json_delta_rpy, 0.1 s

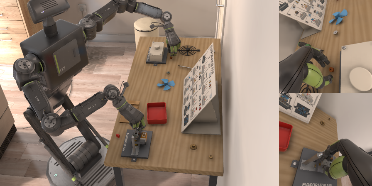R 554 -35 952, 0 0 -100, 98 18 0, 9, tips 7 36 122, 24 56 124, 6 64 124, -10 40 58, -21 39 52. L 316 628 900, -1 -1 -100, -85 52 0, 28, tips 15 -25 124, 23 -68 125, 6 -68 125, -10 -40 66, -22 -39 60. Base. Camera 1349 -928 2193, -49 58 -65, 80 60 -7

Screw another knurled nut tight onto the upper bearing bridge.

{"right": {"position": {"x": 0.6, "y": 0.0, "z": 0.1}, "rotation": {"roll": 0.2, "pitch": 0.1, "yaw": -6.0}, "grip": 0.00, "thumb": {"thumb_x": 1.0, "thumb_y": 0.3, "thumb_z": -0.2}, "index": {"index_x": 1.0, "index_y": 1.4, "index_z": -0.5}, "middle": {"middle_x": -0.6, "middle_y": -1.6, "middle_z": -0.7}}, "left": {"grip": 0.29}}
